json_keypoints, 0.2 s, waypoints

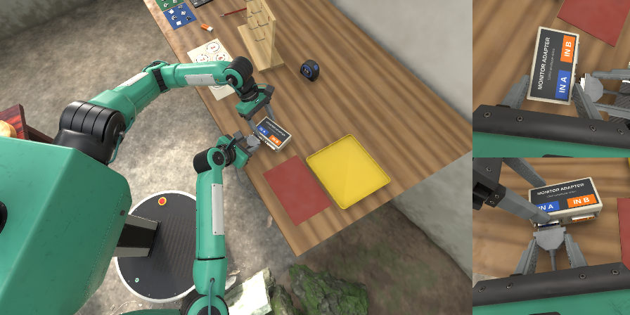R 421 395 31, 42 65 -64, 84 -55 -1, 42. L 459 470 46, 43 -30 -85, -55 -83 2, 69. Camera 515 57 765, -16 35 -92, 97 20 -10
{"right": {"points": [371.2, 317.4, 107.5, 395.3, 412.2, 31.4, 447.5, 378.3, 31.0]}, "left": {"points": [407.3, 506.9, 147.8, 434.8, 433.0, 46.8, 484.1, 507.6, 45.3]}}

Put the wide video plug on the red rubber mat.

{"right": {"points": [369.1, 314.3, 109.0, 397.9, 407.0, 33.7, 442.0, 378.3, 33.6]}, "left": {"points": [407.7, 507.1, 147.4, 437.9, 438.4, 45.6, 482.6, 504.2, 45.6]}}
